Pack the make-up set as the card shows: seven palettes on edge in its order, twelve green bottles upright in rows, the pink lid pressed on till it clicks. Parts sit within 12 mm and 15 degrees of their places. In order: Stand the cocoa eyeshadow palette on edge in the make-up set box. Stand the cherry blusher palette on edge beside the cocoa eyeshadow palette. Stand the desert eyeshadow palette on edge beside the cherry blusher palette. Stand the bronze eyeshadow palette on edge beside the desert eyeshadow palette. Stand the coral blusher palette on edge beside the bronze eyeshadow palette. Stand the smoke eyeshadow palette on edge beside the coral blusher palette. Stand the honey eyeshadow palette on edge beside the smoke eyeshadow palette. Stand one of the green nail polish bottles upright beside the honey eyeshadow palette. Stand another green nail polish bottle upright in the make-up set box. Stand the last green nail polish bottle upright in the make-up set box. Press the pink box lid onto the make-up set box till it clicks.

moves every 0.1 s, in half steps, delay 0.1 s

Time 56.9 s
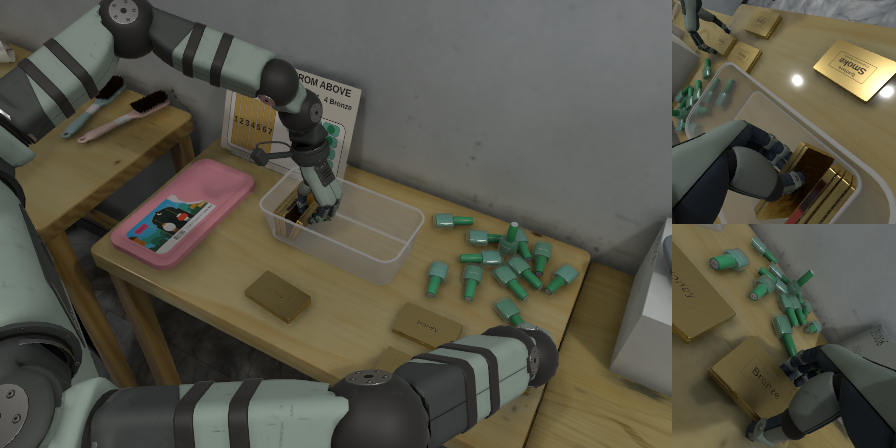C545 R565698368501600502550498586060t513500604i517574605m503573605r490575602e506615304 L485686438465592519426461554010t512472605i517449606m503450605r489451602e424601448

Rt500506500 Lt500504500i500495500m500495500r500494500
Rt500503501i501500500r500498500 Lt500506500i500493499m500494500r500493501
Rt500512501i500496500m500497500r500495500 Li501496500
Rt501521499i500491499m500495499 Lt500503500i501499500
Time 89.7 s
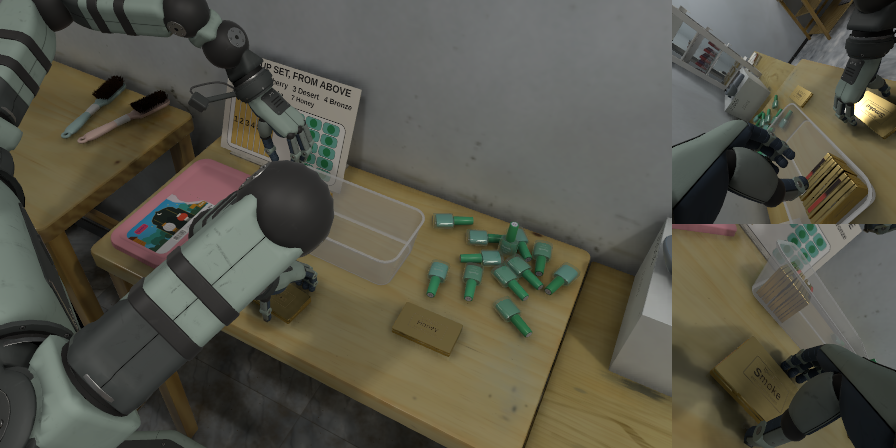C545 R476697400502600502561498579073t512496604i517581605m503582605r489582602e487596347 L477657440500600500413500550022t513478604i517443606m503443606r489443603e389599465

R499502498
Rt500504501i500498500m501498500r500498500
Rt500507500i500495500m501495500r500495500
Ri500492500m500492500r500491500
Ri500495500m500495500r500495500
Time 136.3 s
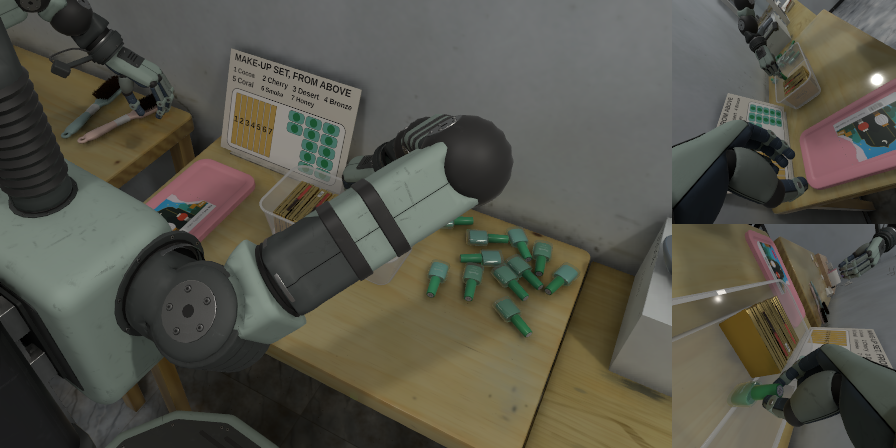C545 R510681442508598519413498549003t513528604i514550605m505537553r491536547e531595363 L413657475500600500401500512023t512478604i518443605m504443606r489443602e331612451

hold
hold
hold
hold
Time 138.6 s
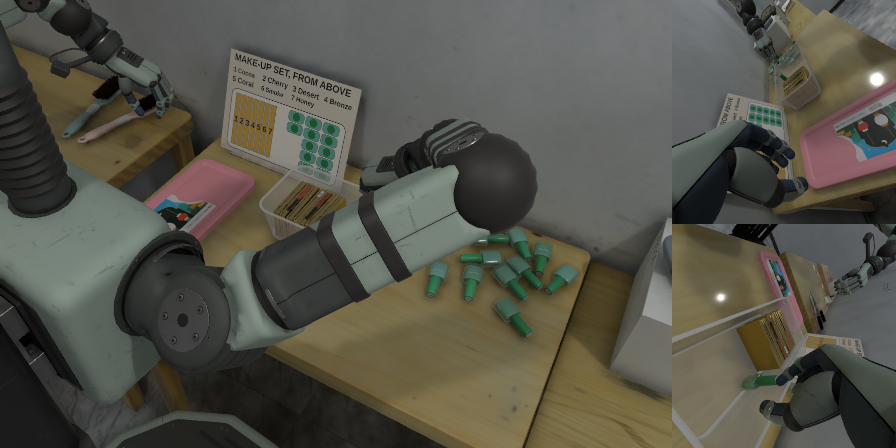C545 R519672429511596526410498544012t513522604i513557605m505536560r492534555e533590346 L413657475500600500401500512023t512478604i518443605m504443606r489443602e331612451

R562508412507494496500m500500502
R556514417508492494500
R545530432508492494500
R532548449508494494500
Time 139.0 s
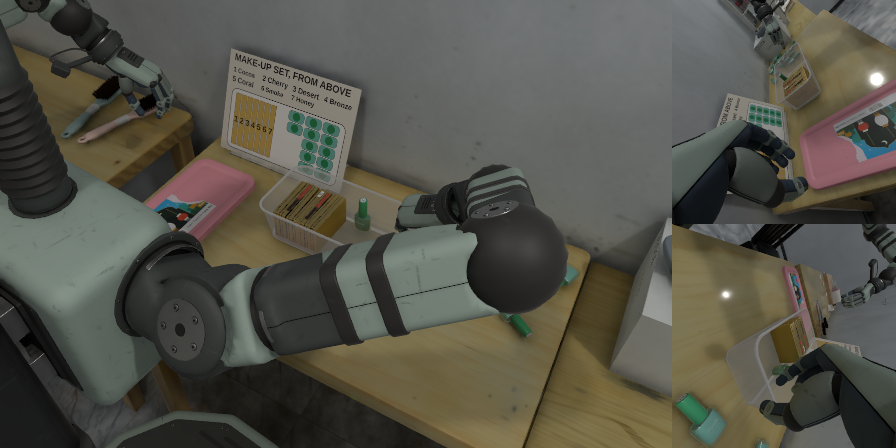C545 R532674410512594533408498539012t513522604i513557605m505536562r492534556e535593328 L414657475500600500401500512023t512478604i518443605m504443606r489443602e331612451

R516564474508494494500
R505562491506494495500
R499536498503496497500
hold
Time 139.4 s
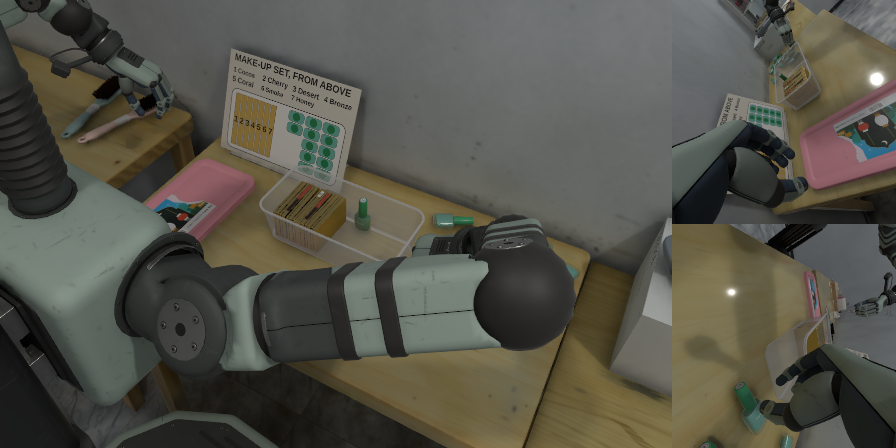C545 R537687404514591539406499535012t513522604i513557605m505536562r492534556e537599326 L414657475500600500401500512023t512478604i518443605m504443606r489443602e331612451

hold
hold
R500514500500502500500
R501528502
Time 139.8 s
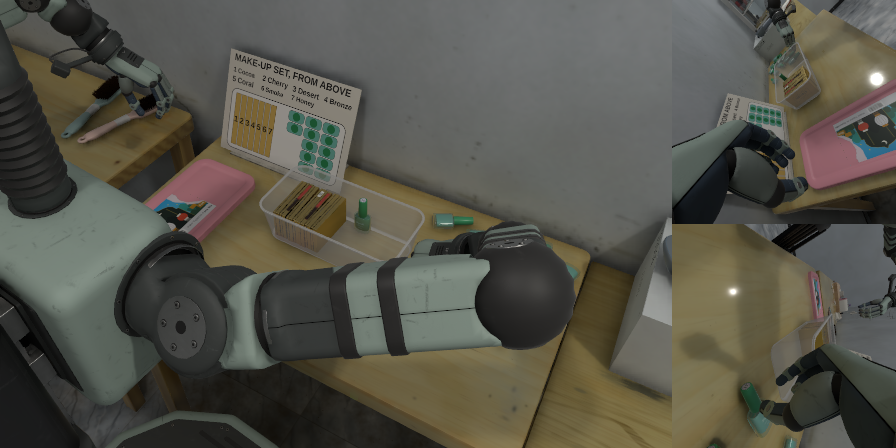C545 R537688404515591540406500534012t513522604i513557605m505536562r492534556e537599326 L413657475500600500401500512023t512478604i518443605m504443606r489443602e331612451

R502530501
R500526500
R499522498
R499518498
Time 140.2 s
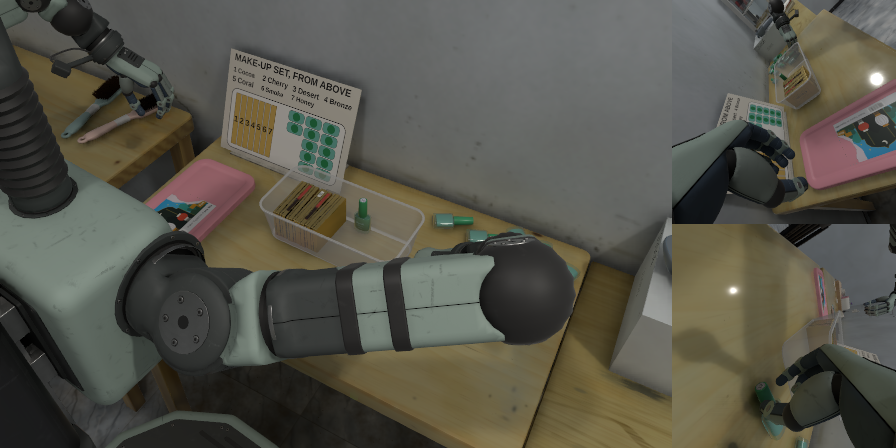C545 R537694404515591539406500535012t513522604i513557605m505536562r492534556e538602329 L414657475500600500401500512023t512478604i518443605m504443606r489443602e331612451

R498510499
R500504500500502500500
R501500498
hold
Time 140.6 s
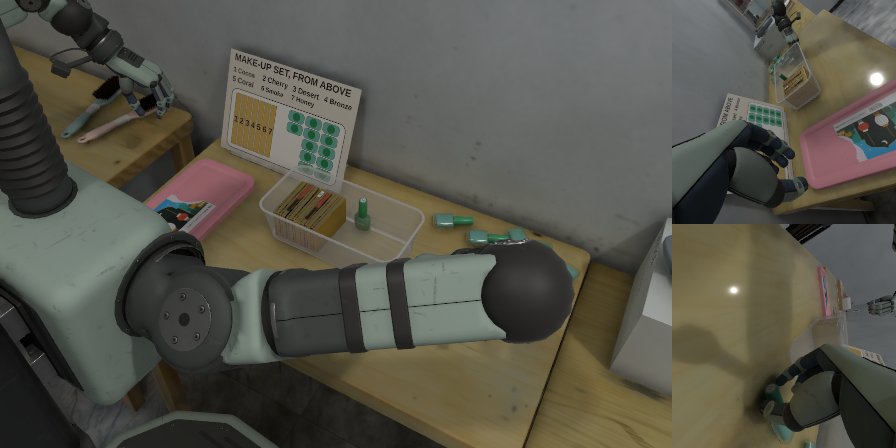C545 R537697404515591539407500536012t513522604i513557605m505536562r492534556e539603330 L414657475500600500401500512023t512478604i518443605m504443606r489443602e331612451

R499498498
hold
Rt500503500i500497500
Rt499504500i500495500
hold
Rt500504500i501495500
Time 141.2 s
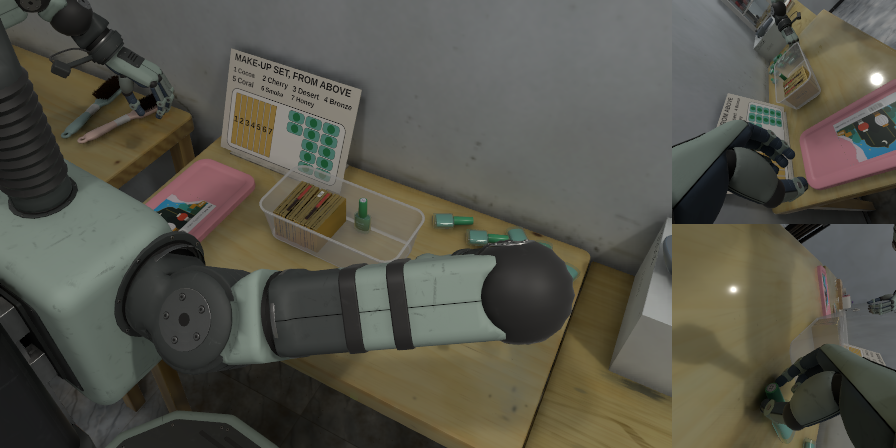C545 R537697404515591539407500536009t513524604i513555605m505536562r492534556e539603330 L414657475500600500401500512023t512478604i518443605m504443606r489443602e331612451

Rt500504500i500495500
Rt500502500i500495500
Rt500500499i500499500r500500499
Ri500499499m500500499
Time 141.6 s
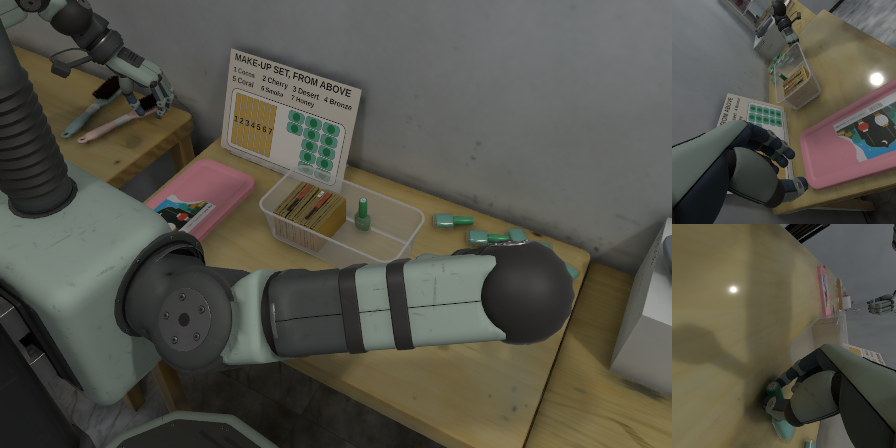C545 R537697404515591539407500536005t512526605i513552606m505536562r492534556e539603330 L414657475500600500401500512023t512478604i518443605m504443606r489443602e331612451

Rt500501500
Rr500500499
Rm500500499
hold
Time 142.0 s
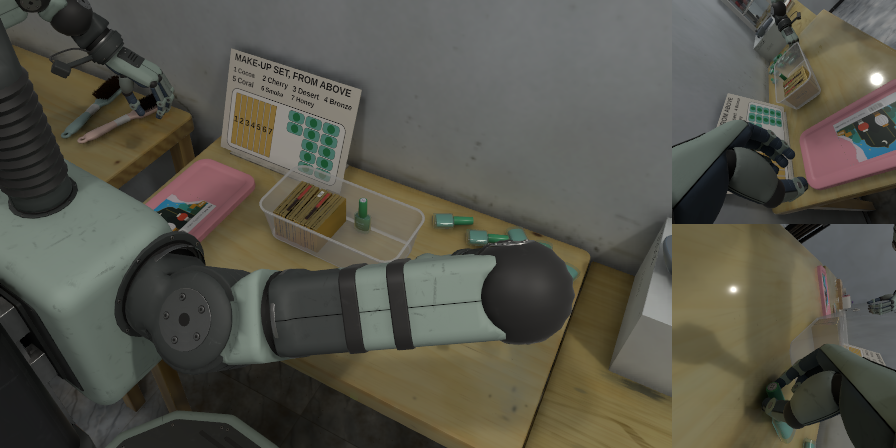C545 R537697404515591539407500536006t512525605i513551605m505537562r492534555e539603330 L414657475500600500401500512023t512478604i518443605m504443606r489443602e331612451

hold
R499482502507500498500
R502466507514500496500e497500470
R505458512517500493500
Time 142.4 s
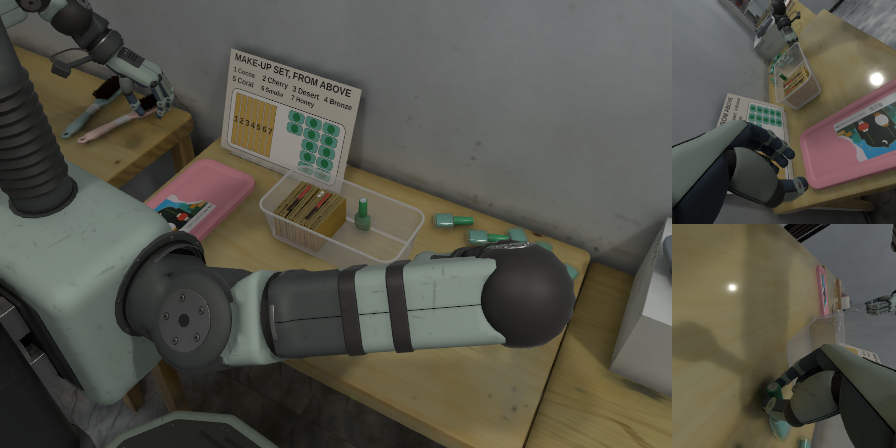C545 R537694405516589542407500536006t512526605i513551605m505537561r492534554e539603328 L414657475500600500401500512023t512478604i518443605m504443606r489443602e331612451

R507458519517500493500
R509464526519500493500
R510470530519498493500
R507482519
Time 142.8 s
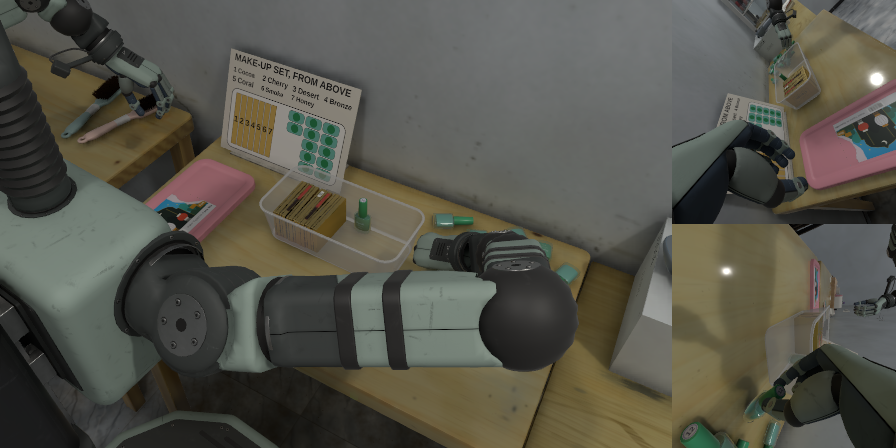C545 R539686410521582554407500536006t512526605i513551605m505537561r492534554e538603323 L414657475500600500401500512023t512478604i518443605m504443606r489443602e331612451

hold
hold
hold
R499496498t501505498i501496499m500500499r500500499
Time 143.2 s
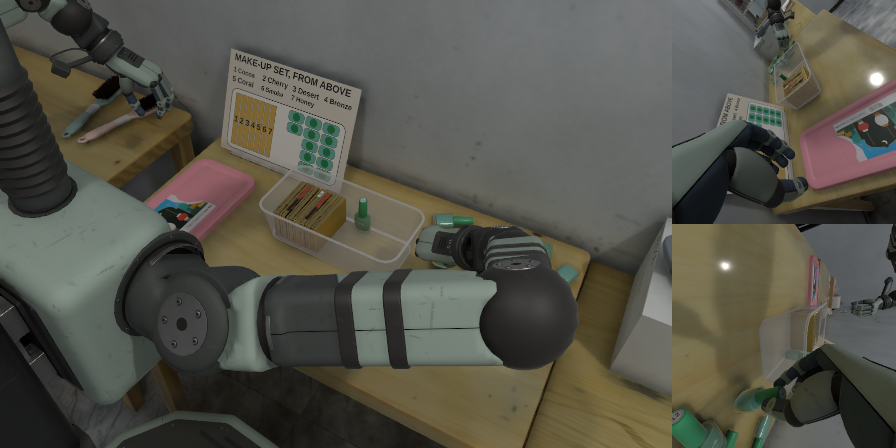C545 R540685412521580556406500535006t512526605i513551605m505537561r492534554e538603323 L414657475500600500401500512023t512478604i518443605m504443606r489443602e331612451

R499490498t501507498i501495499m500500497r500500498
R499468498t501508498i501494499
R499442498500502500500m500500497r500500498
R498428499491504503500t501506498i501494498m500500497r500500498
